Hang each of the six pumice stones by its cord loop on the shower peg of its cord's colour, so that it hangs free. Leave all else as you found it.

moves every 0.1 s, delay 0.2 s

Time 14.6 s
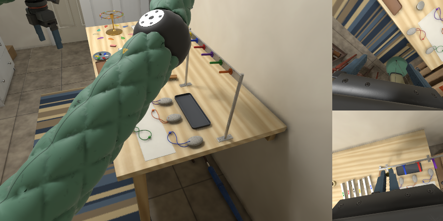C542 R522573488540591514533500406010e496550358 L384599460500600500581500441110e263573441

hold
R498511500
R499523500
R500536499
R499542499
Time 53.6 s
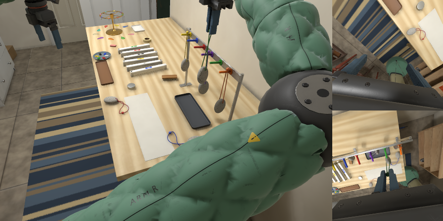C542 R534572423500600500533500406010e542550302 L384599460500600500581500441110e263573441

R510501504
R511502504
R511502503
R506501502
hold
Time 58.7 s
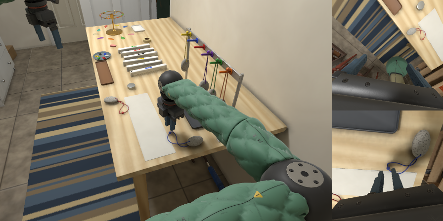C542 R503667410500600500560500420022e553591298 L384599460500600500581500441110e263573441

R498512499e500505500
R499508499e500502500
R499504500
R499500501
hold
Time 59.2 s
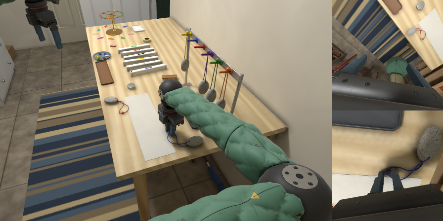C542 R503675410500600500560499420022e553594299 L384599460500600500581500441110e263574441

hold
R499500500500500500478
hold
hold
hold
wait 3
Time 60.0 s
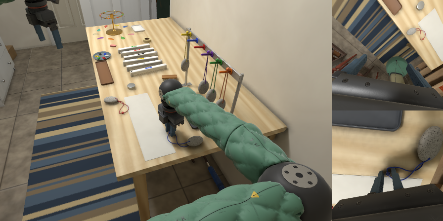C542 R503675410500600500560500420022e553594299 L384599460500600500581500441110e263573441

hold
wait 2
R500492501500502500500
R502482504500504500500
R507475510500506500500
R511476517500507500500
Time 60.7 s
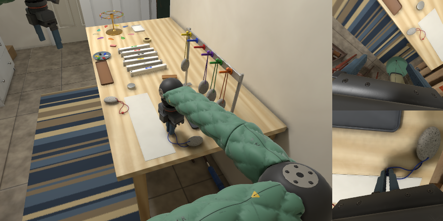C542 R504672411500600500558500418010e553593299 L384599460500600500581500441110e263573441

R518487527500508500500
R522498533500509499500
R519501528500507499500
R512496519501505499500
R506491511501504499500
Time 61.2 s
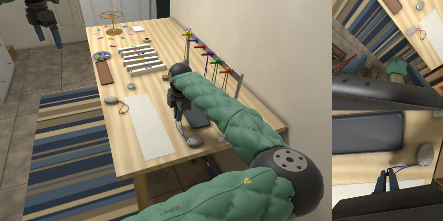C542 R512665423500600499546499411010e550591305 L384599460500600500581500441110e263573441

R502487506501503500500e498490503
R500486504500503500500e498491503
R500486504500503500500e499494501
R500487504500503500500e499495501
R500485503500503500500
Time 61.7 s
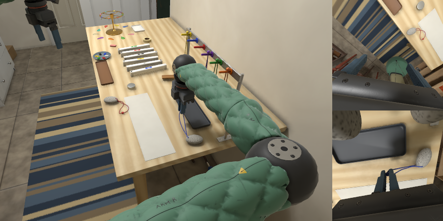C542 R515660428500600500540500408010e548588308 L384599460500600500581500441110e263573441

R499486501500503499500
R500484500500503499500
R500484498500503500500
R501484494
R502480484500501500500
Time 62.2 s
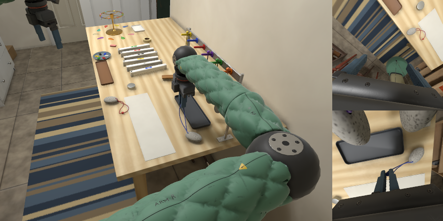C542 R516652429501600500535500406010e548585309 L384599460500600500581500441110e263573441

R503475474
R504472470500500499500
R504470470500500498500
R501464480500500498500e504480479
R499459492500500498500e499477490
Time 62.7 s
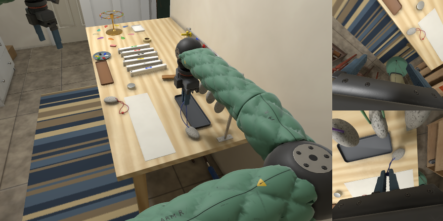C542 R518639418501600501533500406010e551579299 L384599460500600500581500441110e263573441

R498453504500500497500e495476500
R497450513501500497500e491476510
R496450521501500497500e488476518
R495451529501500497500e484476525
R495454537501500497500e479476533
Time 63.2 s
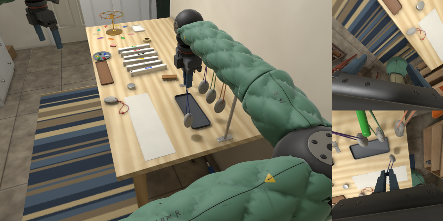C542 R518615418506600502533500406010e550568296 L384599460500600500581500441110e263573441

R494456544501500497500
R493458552501500497500
R492461557501500497500
R494466555502500497500
R496469549502500497500
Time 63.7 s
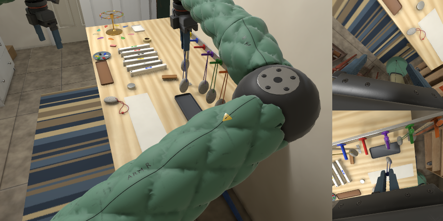C542 R516591441510599503533499406010e538556315 L384599460500600500581500441110e263573441

R498471541
R498475534501500498500
R500480526
R501485518
R502489510
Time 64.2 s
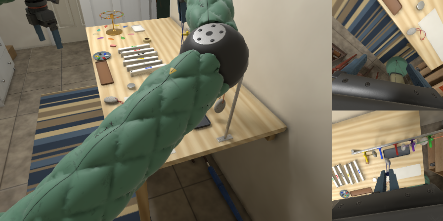C542 R515576464513599504533500406010e518549338 L384599460500600500581500441110e263573441

R502493504
hold
R499499500
hold
hold
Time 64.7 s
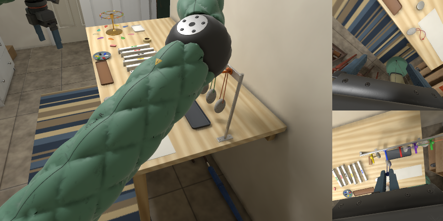C542 R516572468513599505533500406010e512548344 L384599460500600500581500441110e263573441

hold
hold
hold
hold
hold
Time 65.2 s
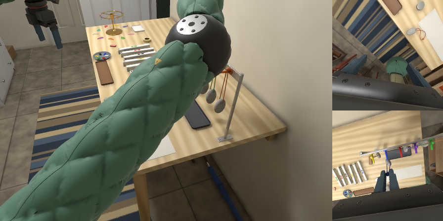C542 R516572468513599505533500406010e512548344 L384599460500600500581500441110e263573441

hold
hold
R503500502
R508500504
R511501505
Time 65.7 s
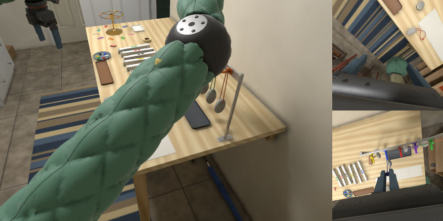C542 R516572468513599505533500406010e512548344 L384599460500600500581500441110e263573441

R512501505
R511501504
R511501504
R511502504
R510502504
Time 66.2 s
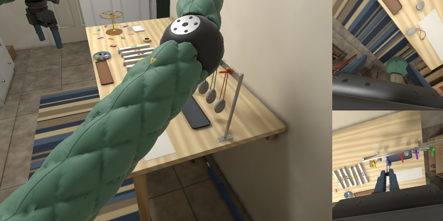C542 R523572471513599505533500406010e510549346 L384599460500600500581500441110e263573441

R506501502
hold
hold
hold
hold
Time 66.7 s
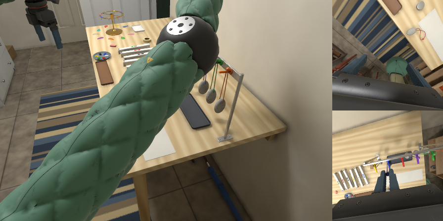C542 R527573472513599505533500406010e508550349 L384599460500600500581500441110e263573441

R499511500
R498523500
R499535500
R499542499
R498542499
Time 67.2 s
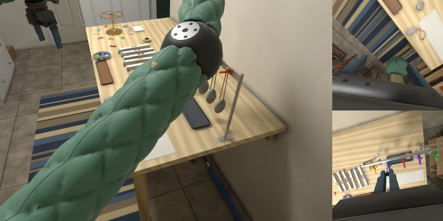C542 R527579472513599505533500406010e510552348 L384599460500600500581500441110e263573441

R498536499e511515496
R497524499e506508498
R498514499500500500512
hold
R499502500
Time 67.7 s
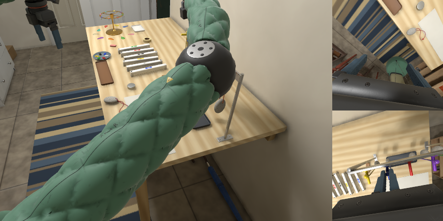C542 R527597472513599505533500406010e517560345 L384599460500600500581500441110e263573441

hold
hold
hold
hold
R489499496
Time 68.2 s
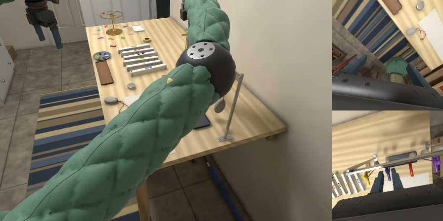C542 R527598472513599504533500406022e517561345 L384599460500600500581500441110e263573441

R476499492
R459498486
R446501481
R441512478
R442527479500500501500
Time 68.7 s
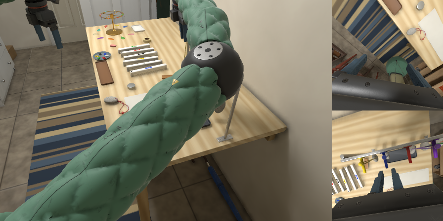C542 R515597468514599505533500406022e519559342 L384599460500600500581500441110e263573441

R448541481499500503500
R454550482498500504500e508518498
R456554482498500504500
R455555482499500504500
R455554482499500504500
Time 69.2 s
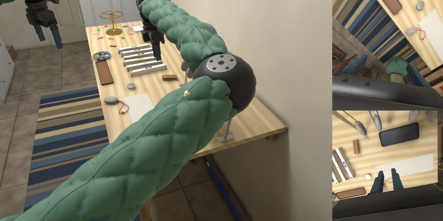C542 R487616457511599504533500406022e525563338 L384599460500600500581500441110e263573441

R457553483499500503500
R456555482498500503500
R457553483498500504500
R458551484499500504500e497523508
R460549484499500503500e495524510
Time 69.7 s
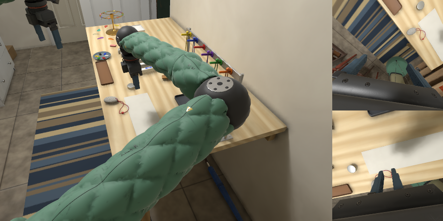C542 R464645448505600501533500406022e526576340 L384599460500600500581500441110e263573441

R471535488e496518507
R480524492500500502500
R490512496500500501500
hold
hold
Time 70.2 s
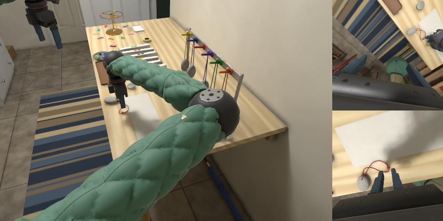C542 R449664441500600500533500406022e525587344 L384599460500600500581500441110e263574441

hold
R498508500
R498515499
R498519499
R499518500
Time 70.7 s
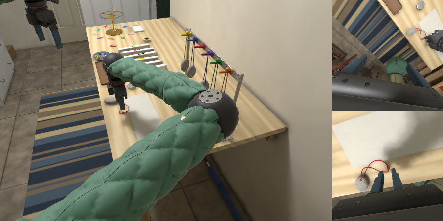C542 R449667441500600500533500406022e524588344 L384599460500600500581500441110e263573441

R499516500
R499512499
R498507499
R498504500
hold
